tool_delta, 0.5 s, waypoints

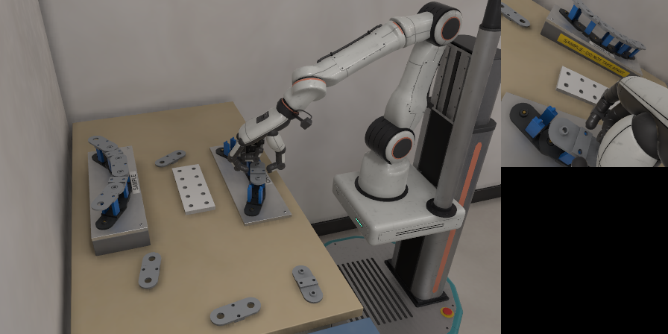R 18 761 1129, 1 100 0, -100 1 0, 29, tips 23 32 156, 23 102 158, 9 62 105, -14 57 91, -31 56 83. Base. Camera 828, 0 55 83, 100 0 0

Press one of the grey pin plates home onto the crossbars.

R500501490500500499499t500502500i500498499m499500501r500500502l501499501
